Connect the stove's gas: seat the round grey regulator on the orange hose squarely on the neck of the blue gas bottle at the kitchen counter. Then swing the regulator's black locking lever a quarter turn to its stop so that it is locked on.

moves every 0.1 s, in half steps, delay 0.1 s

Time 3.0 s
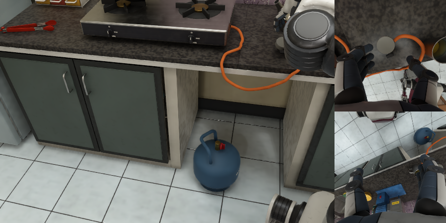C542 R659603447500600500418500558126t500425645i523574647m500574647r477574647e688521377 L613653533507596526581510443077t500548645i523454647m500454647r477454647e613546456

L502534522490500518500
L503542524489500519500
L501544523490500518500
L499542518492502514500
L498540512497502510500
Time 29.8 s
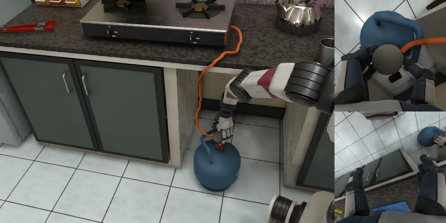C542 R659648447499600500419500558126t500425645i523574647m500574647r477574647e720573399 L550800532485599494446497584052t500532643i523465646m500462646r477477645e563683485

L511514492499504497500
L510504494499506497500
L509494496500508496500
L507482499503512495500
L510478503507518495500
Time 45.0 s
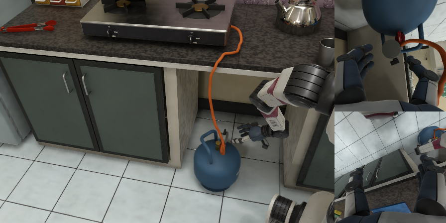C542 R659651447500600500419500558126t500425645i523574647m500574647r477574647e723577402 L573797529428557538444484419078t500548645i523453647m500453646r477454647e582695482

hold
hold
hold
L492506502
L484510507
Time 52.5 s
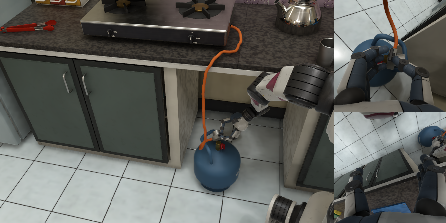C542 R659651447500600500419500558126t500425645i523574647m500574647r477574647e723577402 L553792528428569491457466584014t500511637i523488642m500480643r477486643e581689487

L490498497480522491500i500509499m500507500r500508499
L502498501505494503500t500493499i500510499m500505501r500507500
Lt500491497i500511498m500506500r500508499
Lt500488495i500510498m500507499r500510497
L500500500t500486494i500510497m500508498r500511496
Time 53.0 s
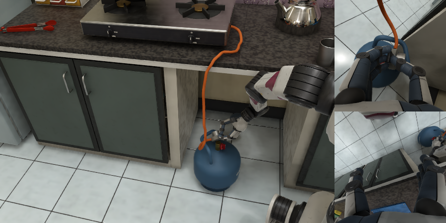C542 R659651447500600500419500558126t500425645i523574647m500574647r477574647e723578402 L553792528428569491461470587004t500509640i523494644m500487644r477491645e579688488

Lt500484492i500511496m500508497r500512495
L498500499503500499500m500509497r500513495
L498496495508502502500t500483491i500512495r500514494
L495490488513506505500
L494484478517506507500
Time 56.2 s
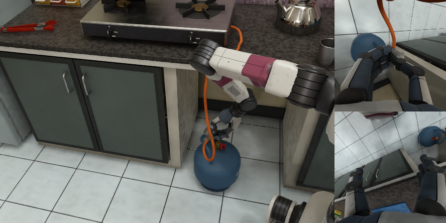C542 R659651447500600500419500558126t500425645i523574647m500574647r477574647e723577402 L543761503455589508415455529003t500509641i523495646m500489645r477492646e525646479

L510440494505482478500
L511440492504482477500
L509440491504482477500
L509440491505482478500e467464443
L509440491505480478500
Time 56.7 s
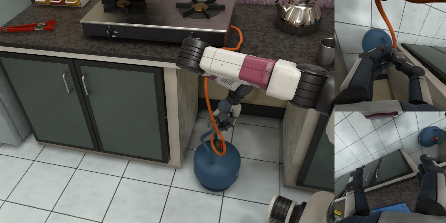C542 R659651447500600500419500558126t500425645i523574647m500574647r477574647e723577402 L546746501475597505404475512003t500509641i523495646m500489645r477492646e513636464

L509442491504480477500
L511442492504482477500
L509442491504482477500
L509440491505482475500
L509438491504482477500t500479487r500516492
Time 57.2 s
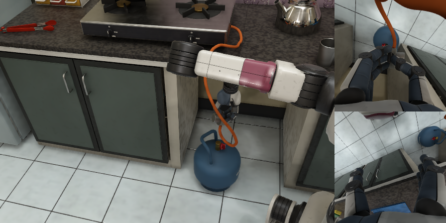C542 R659651447500600500419500558126t500425645i523574647m500574647r477574647e723577402 L549731499496600507400497494003t500509641i523495646m500489645r477492646e506628447

L511436492505482478500
L511434492506482476500
L510430494505482475500
L510426494505484475500
L510422494505486475500
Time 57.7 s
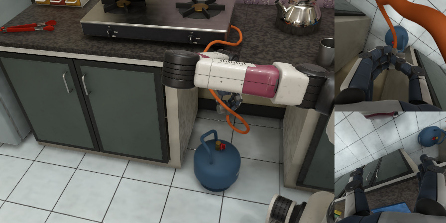C542 R659651447500600500419500558126t500425645i523574647m500574647r477574647e723577402 L553713497517598513404520478002t500508641i523495646m500488646r477492646e502624429

L512418495507486474500
L513414498507488474500
L511412497506490476500e501516448
L510412499507492479500e502518455
L510412503508494482500e502516467
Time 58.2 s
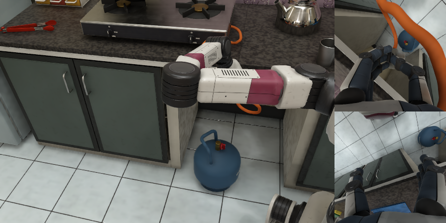C542 R659651447500600500419500558126t500425645i523574647m500574647r477574647e723577402 L556691496538590521415543469002t500508641i523495646m500488646r477492646e502625412

L509414505507496483500
L509412505507498483500
L509412505509500484500
L510412510509502484500
L514416517509502484500
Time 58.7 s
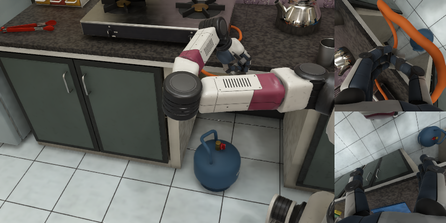C542 R659651447500600500419500558126t500425645i523574647m500574647r477574647e723577402 L559667497551581529424558470002t500508641i523495646m500488646r477492646e502628406

L521420523511502483500
L531428535511502483500
L538442546510502482500
L546464557511502481500
L551482565511502483500
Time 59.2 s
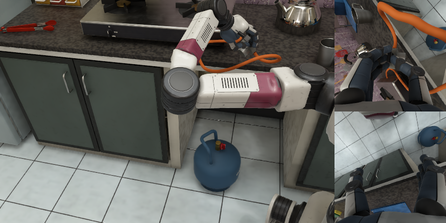C542 R659651447500600500419500558126t500425645i523574647m500574647r477574647e723577402 L566647505564569534434572477002t500508641i523495646m500488646r477493646e501630414

L553498566510502485500
L553510566509500487500
L548516563509500489500
L543518555508500490500
L535516544507500492500
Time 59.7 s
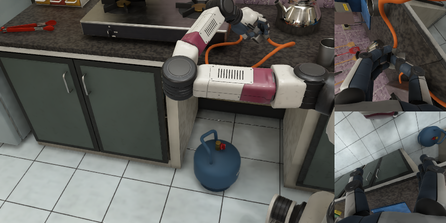C542 R659651447500600500419500558126t500425645i523574647m500574647r477574647e723577402 L580647522573557538445582485002t500508641i523495647m500488646r477493646e502632431

L526512535505500496500
L517508523502500496500
L509504512
hold
hold
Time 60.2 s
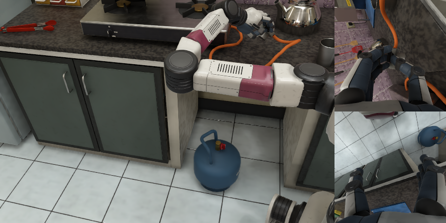C542 R659651447500600500419500558126t500425645i523574647m500574647r477574647e723577402 L587650531576551539449585488002t500508641i523495647m500488646r477493646e503633440

hold
hold
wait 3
L499504502497500496500
L501512507497498489500
L502520513496496482500
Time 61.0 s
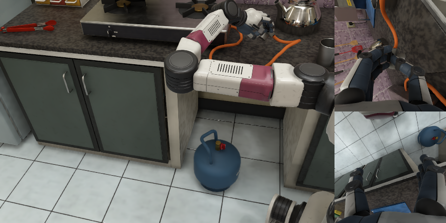C542 R659651447500600500419500558126t500425645i523574647m500574647r477574647e723577402 L587651531577550539451586487002t500508641i523495646m500488646r477493646e503633440

L503528515495494477500
L504534518494494474500t500480488i500513493r500516491
L506536519494494474500
L505536516493494476500
L504534514495494479500
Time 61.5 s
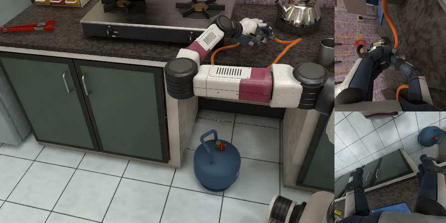C542 R659651447500600500419500558126t500425645i523574647m500574647r477574647e723577402 L589660536585532542475595480002t500508641i523495646m500488646r477493646e504641441

L501528510496496486500
L500522504498498492500
L502520501
L500520500499500497500
L499518502
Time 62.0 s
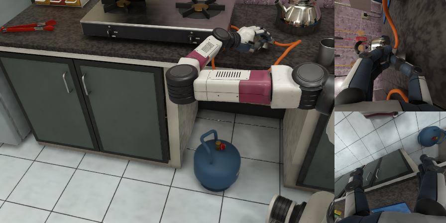C542 R659651447500600500419500558126t500425645i523574647m500574647r477574647e723577402 L589666538586526543483596478002t500508641i523495646m500488646r477493646e504645441

L499516502t500485492i500510496m500506498r500513494
Lt500495497i500503498m500502499r500505498
Lt500501500i500499500m500499500r500500499
Lt500503500i500498500m500498500r500499500
L500502500t500503500i500496500m500497500r500498500
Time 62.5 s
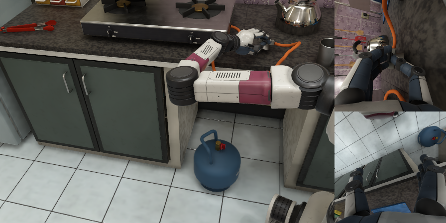C542 R659651447500600500419500558126t500425645i523574647m500574647r477574647e723577402 L589669538587525543483596478005t500510641i523495646m500487646r477490646e504647441

Lt500502499i500495500m500495500r500496500
Lt500509501i500486500m500494500r500488500
Lt500511502
Lt500512502
Lt500509502m500498501r500497501
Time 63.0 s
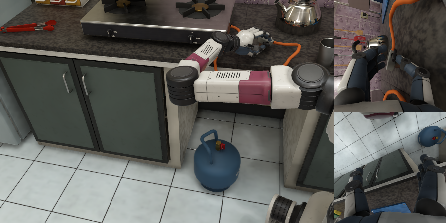C542 R659651447500600500419500558126t500425645i523574647m500574647r477574647e723577402 L589669538587525543483596477025t500523644i523482646m500481646r477481646e504647441

Lt500506501i500498500
hold
Lt500499500
L495496497t500497500
L488494493t500495500
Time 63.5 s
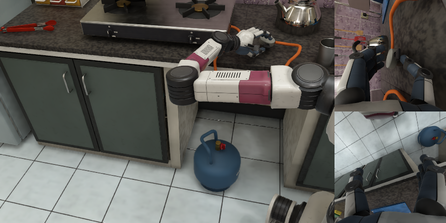C542 R659651447500600500419500558126t500425645i523574647m500574647r477574647e723577402 L589669538587525543483596477035t500532646i523479646m500479647r477479647e504647441

L482492490t500494499
L479492488t500493499
L479490488498500499500t500493499
L479486488498498499500t500500499i500493500m500493500r500493500
L482474490494494499500t500510499i500484500m500485500r500485500
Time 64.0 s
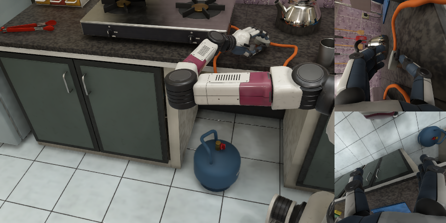C542 R659651447500600500419500558126t500425645i523574647m500574647r477574647e723577402 L584666535587525543484596477032t500529646i523479646m500479647r477479647e503647437

L487460491487488499500t500522498i500477500m500478500r500478500
L490444492481482501500t500525497i500479500m500479499r500479499
L492434493478478499500t500521497
L494432494478476499500t500514498
L496440495480480498500m500497500
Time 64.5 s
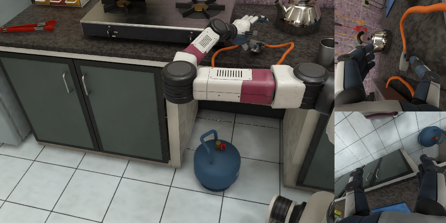C542 R659651447500600500419500558126t500425645i523574647m500574647r477574647e723577402 L581654533580532551488591460086t500558643i523454647m500455646r477454646e502636432

L497456496485486499500t500501500r500499500
L496472498489490499500t500495501
L498488499t500489502
L500496500t500488502
Lt500490502
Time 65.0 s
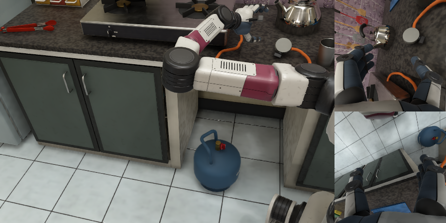C542 R659651447500600500419500558126t500425645i523574647m500574647r477574647e723577402 L580645533574538555493587450087t500557644i523453647m500453646r477453646e502624429

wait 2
Lt500498500
hold
L506502497497502501500
L518508492490504501500e500504509
L530512487486504501500e502506517
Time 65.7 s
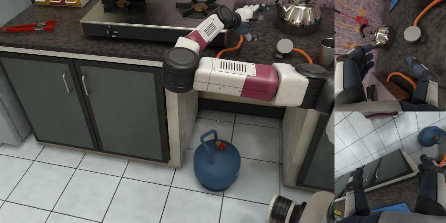C542 R659651447500600500419500558126t500425645i523574647m500574647r477574647e723577402 L581645533575538555493586450079t500549645i523453647m500453647r477453646e502624429

L538518480480506503500e504502525
L546522475475506504500e504502530
L548528471468506508500e505504537
L549532470466502511500e507504541
L547534469465498515500e510504544
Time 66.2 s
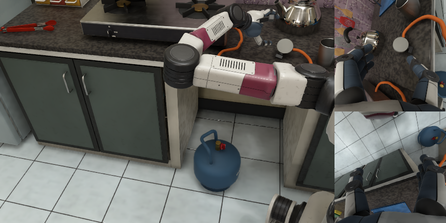C542 R659650447500600500419500558126t500425645i523574647m500574647r477574647e723577402 L591651527575551542487574434079t500549645i523453647m500453647r477453646e503625436

L543534471465492517500e511504547
L536534476467484518500e513508551
L528532481471478520500e517508553
L525526488477470521500e516508550
L520520497482464520500e519510552
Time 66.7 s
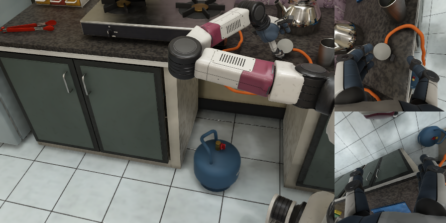C542 R659650447500600500419500558126t500425645i523574647m500574647r477574647e723577402 L601660520562572530486548414079t500549645i523453647m500453647r477453646e506627449

L516510504488460514500
L513500509494456511500
L511496513499454506500
L511490517504454502500
L508482518508458498500
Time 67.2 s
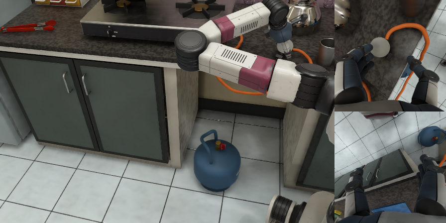C542 R659651447500600500419500558126t500425645i523574647m500574647r477574647e723577402 L605663521539582542514539409079t500549645i523453647m500453647r477453646e512629462

L509478516510462494500
L508480514509466491500
L508482511508472490500
L506484510508478490500
L503488506506486494500
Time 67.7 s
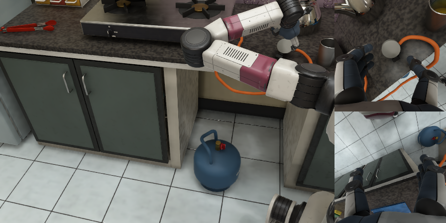C542 R659651447500600500419500558126t500425645i523574647m500574647r477574647e723577402 L607658526526577559545544422079t500549645i523453647m500453647r477453646e517631470

L504494502504494497500
hold
hold
hold
L499510502
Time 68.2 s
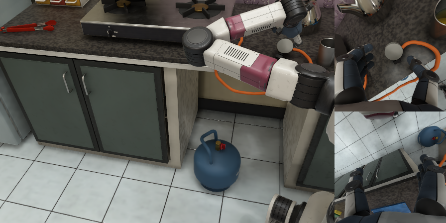C542 R659651447500600500419500558126t500425645i523574647m500574647r477574647e723577402 L608656527525574563552545427079t500549645i523453647m500453647r477453646e518632472

L500520504
L502532508500502500500
L505544512
L506546515502502501500
L507542516
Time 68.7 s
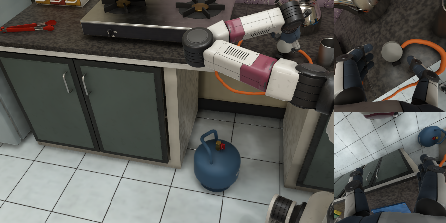C542 R659651447500600500419500558126t500425645i523574647m500574647r477574647e723577402 L608664529525574562551545426079t500549645i523453647m500453647r477453646e518632471

L508534518
L507530520
L506524519
L504516514
L503508506
